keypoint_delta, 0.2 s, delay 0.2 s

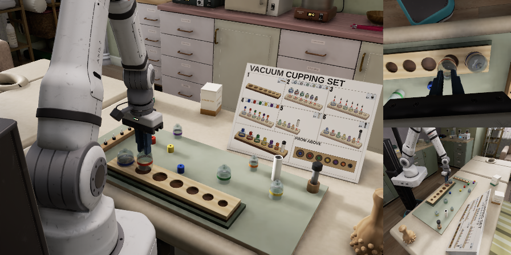R -132 575 913, 1 100 0, -83 1 55, 15. Base. Camera 698, 0 48 88, 100 -1 0

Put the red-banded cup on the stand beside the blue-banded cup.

R493508504494501504503500498
